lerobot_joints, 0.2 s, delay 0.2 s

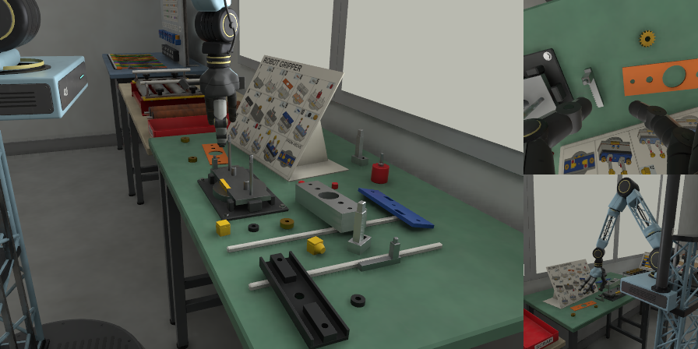R joints -2 32 14 133 -29 17 -40, 513 118 95, 2 -1 -100, 14 99 0, 47, tips 0 -36 175, 30 119 162, 0 34 178, -30 125 157. Torso joints 606. Base. Camera 371 -1009 423, 20 91 -36, 98 -21 1
{"j1.pos": -2.2, "j2.pos": 31.6, "j3.pos": 14.5, "j4.pos": 133.0, "j5.pos": -28.8, "j6.pos": 17.1, "j7.pos": -39.6, "grip.pos": 31, "thumb_x.pos": 0.0, "thumb_y.pos": -36.3, "thumb_z.pos": 175.4, "index_x.pos": 30.3, "index_y.pos": 119.0, "index_z.pos": 162.0, "middle_x.pos": 0.0, "middle_y.pos": 33.7, "middle_z.pos": 178.0, "ring_x.pos": -30.3, "ring_y.pos": 124.5, "ring_z.pos": 156.8, "t1.pos": 605.6, "forward.pos": 0.0, "left.pos": 0.0, "turn_left.pos": 0.0}

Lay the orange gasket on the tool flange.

{"j1.pos": 1.2, "j2.pos": 33.1, "j3.pos": 21.7, "j4.pos": 132.2, "j5.pos": -39.3, "j6.pos": 19.7, "j7.pos": -58.7, "grip.pos": 31, "thumb_x.pos": 0.0, "thumb_y.pos": -36.5, "thumb_z.pos": 175.3, "index_x.pos": 30.3, "index_y.pos": 124.0, "index_z.pos": 157.9, "middle_x.pos": 0.0, "middle_y.pos": 33.8, "middle_z.pos": 177.9, "ring_x.pos": -30.3, "ring_y.pos": 124.6, "ring_z.pos": 156.7, "t1.pos": 605.6, "forward.pos": 0.0, "left.pos": 0.0, "turn_left.pos": 0.0}
